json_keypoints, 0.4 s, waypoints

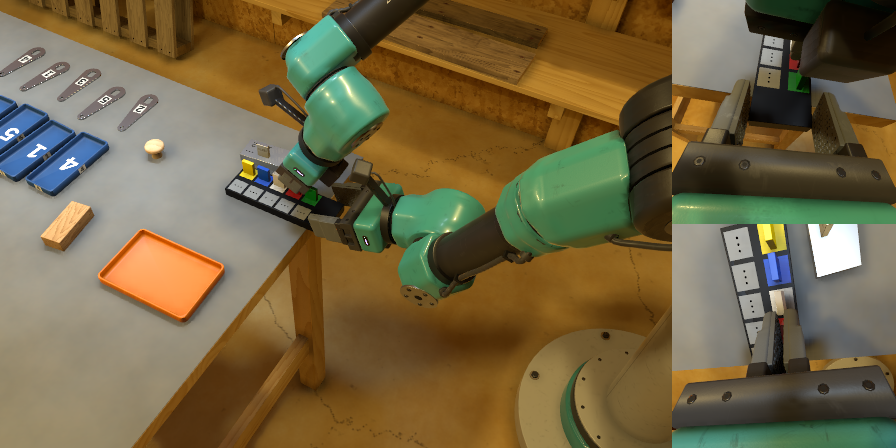R 786 -37 866, 43 -23 -87, -47 -88 0, 5. L 729 11 848, 83 -44 -34, -47 -88 0, 60. Camera 711 621 1545, 1 -64 -77, -100 -1 0
{"right": {"points": [734.4, -10.0, 970.6, 791.9, -26.1, 865.8, 780.2, -48.2, 865.7]}, "left": {"points": [628.9, 64.3, 888.8, 709.8, -23.9, 848.2, 747.3, 46.5, 848.4]}}

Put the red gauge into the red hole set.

{"right": {"points": [734.6, -10.0, 970.2, 790.8, -28.2, 865.2, 781.3, -46.1, 865.2]}, "left": {"points": [628.8, 64.3, 889.7, 712.5, -18.8, 849.0, 744.5, 41.2, 849.0]}}
